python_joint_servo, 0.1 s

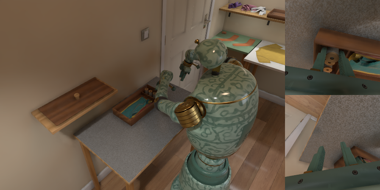R joints 44 63 -34 113 105 -103 23, 476 -330 135, 19 19 -96, -71 70 0, 39. L joints 65 -18 -65 55 60 -106 95, 538 -127 58, 30 0 -95, 1 100 0, 29. Torso joints 278. Base. Camera -253 897 1106, 53 -56 -63, -74 -67 -3
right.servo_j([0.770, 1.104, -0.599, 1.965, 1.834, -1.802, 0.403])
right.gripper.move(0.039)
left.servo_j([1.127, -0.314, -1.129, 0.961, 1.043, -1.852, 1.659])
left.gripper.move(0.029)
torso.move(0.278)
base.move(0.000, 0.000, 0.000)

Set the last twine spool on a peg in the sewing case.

left.servo_j([1.126, -0.315, -1.130, 0.956, 1.041, -1.847, 1.657])
left.gripper.move(0.023)
